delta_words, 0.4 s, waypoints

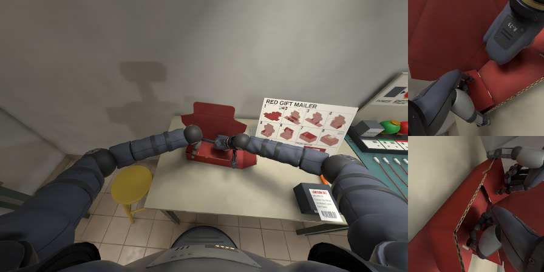R 102 648 453, 22 88 42, -95 10 29, 0, tips 25 33 108, 20 48 106, 6 48 63, -10 43 56, -22 42 51. L -47 596 416, -20 98 -9, -20 -13 -97, 68, tips 17 9 123, 16 -104 124, 6 -44 74, -10 -40 65, -21 -39 59. Base. Head 0 50. Camera 1443, 0 77 64, 100 0 0

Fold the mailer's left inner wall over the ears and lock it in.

R left 3 down 11 near 1 ccw 1 tipleft 1 open 1t496525484i503486488m500497500r500500500l501500500 L left 4 down 4 tipnear 7 cw 1 tipleft 7 close 1t499502500i499501500m500500499r500500499l500500500 B500500500 E500500
